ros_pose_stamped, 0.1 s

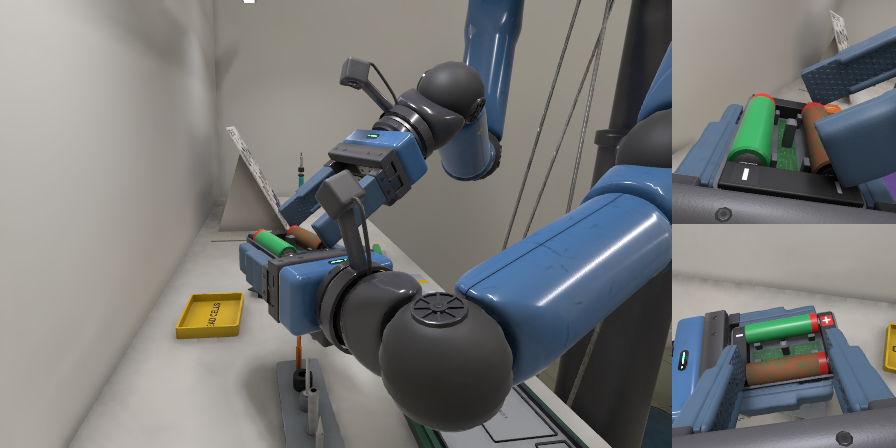R 561 113 184, 80 15 -58, 19 -98 1, 64. L 586 97 145, 20 -98 0, -98 -20 0, 63. Base. Camera 680 489 277, -35 -91 -24, -93 36 3
right_pose: {position: {x: 0.5608, y: 0.1134, z: 0.1839}, orientation: {x: -0.885, y: -0.089, z: -0.455, w: 0.041}}
right_gripper: {position: 0.0639}
left_pose: {position: {x: 0.5856, y: 0.0968, z: 0.1451}, orientation: {x: 0.547, y: -0.447, z: 0.547, w: 0.449}}
left_gripper: {position: 0.0632}
base: {forward: 0.0000, left: 0.0000, turn_left: 0.000}

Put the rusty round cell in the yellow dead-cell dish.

right_pose: {position: {x: 0.5601, y: 0.1142, z: 0.1967}, orientation: {x: -0.884, y: -0.089, z: -0.458, w: 0.042}}
right_gripper: {position: 0.0529}
left_pose: {position: {x: 0.5854, y: 0.0971, z: 0.1436}, orientation: {x: 0.547, y: -0.448, z: 0.548, w: 0.448}}
left_gripper: {position: 0.0520}
